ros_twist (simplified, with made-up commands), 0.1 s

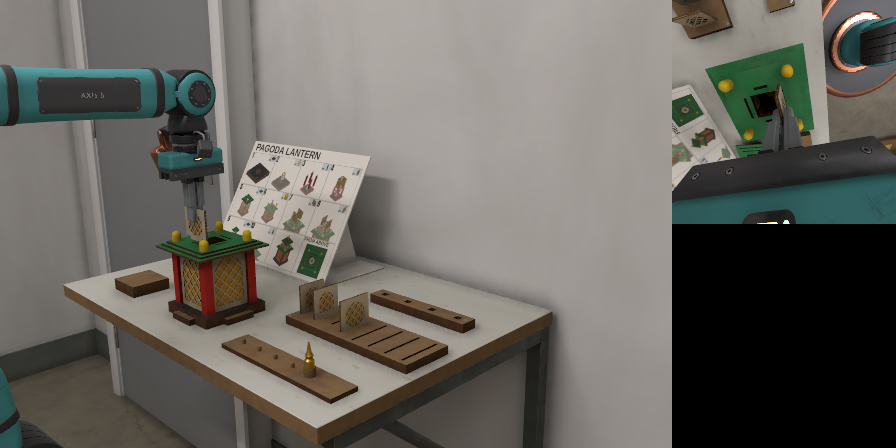R 424 104 201, 0 0 -100, -98 -22 0, 3. Camera 22 -1142 502, 48 84 -25, 87 -50 -2

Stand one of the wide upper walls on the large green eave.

twist: {linear: {x: 0.001, y: 0.001, z: -0.041}, angular: {x: 0.00, y: 0.00, z: 0.00}}
gripper: {position: 0.000}
